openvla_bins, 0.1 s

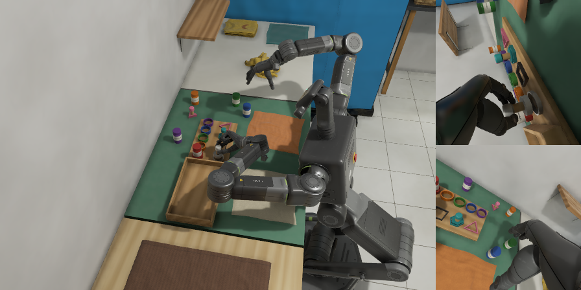R 197 -281 1797, 1 71 71, -92 -27 28, 96, tips 15 -12 123, 21 106 124, 4 106 125, -13 107 122, -28 104 102. L 7 17 1755, -86 42 30, 9 70 -71, 18, tips 15 -28 124, 24 -60 125, 6 -64 124, -10 -43 56, -22 -42 51. Base. Camera 1327, -1 -71 -71

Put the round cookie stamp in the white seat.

128 128 128 128 128 128 255 128 128 128 128 128 128 128 128 128 128 128 128 128 128 128 128 130 130 128 128 128 8 128 128 128 128 128 128 128 128 128 128 128 128 128 128 128 128 128 128
